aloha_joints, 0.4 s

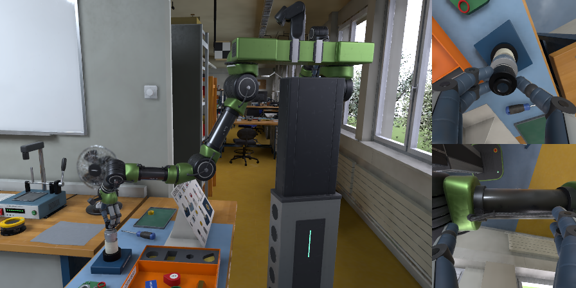R joints 6 80 133 4 108 -4, 236 -243 1626, 0 0 -100, 100 0 0, 126, tips 0 -75 145, 12 74 147, -12 74 147. L joints 103 23 76 35 -80 116, 20 776 1025, -1 -1 -100, 77 63 -2, 29, tips 0 23 144, 12 -23 146, -12 -22 146. Torso joints 828. Base. Camera -1138 555 1558, 97 -18 -18, -18 -98 1
[1.790, 0.394, 1.324, 0.610, -1.402, 2.029, 0.23, 0.000, 0.023, 0.144, 0.012, -0.023, 0.146, -0.012, -0.022, 0.146, 0.111, 1.388, 2.316, 0.076, 1.883, -0.062, 1.00, 0.000, -0.075, 0.145, 0.012, 0.074, 0.147, -0.012, 0.074, 0.147, 0.828, 0.000, 0.000, 0.000]

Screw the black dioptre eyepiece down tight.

[1.794, 0.602, 0.987, 0.643, -1.895, 1.190, 0.11, 0.000, 0.015, 0.142, 0.012, -0.016, 0.144, -0.012, -0.017, 0.144, 0.111, 1.389, 2.316, 0.075, 1.882, -0.061, 1.00, 0.000, -0.074, 0.146, 0.012, 0.074, 0.147, -0.012, 0.074, 0.147, 0.828, 0.000, 0.000, 0.000]
